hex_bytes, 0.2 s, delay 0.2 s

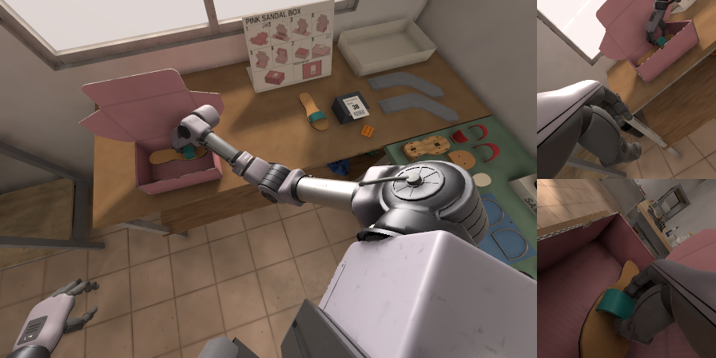R -328 694 401, -14 97 19, -96 -8 -27, 22, tips 15 27 123, 22 64 125, 5 65 125, -13 70 121, -31 61 110. L -455 576 -108, -10 99 11, 26 14 -95, 36, tips 15 -21 124, 23 -73 125, 5 -73 125, -13 -73 122, -34 -73 110. Base. Camera 1590, 0 93 36, 100 0 0

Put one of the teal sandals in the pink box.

8317F18A4800800800EC78008008008008008008008008008008008008008008008008008008008008009FC800800800800800800800800800800800800800800800800800800
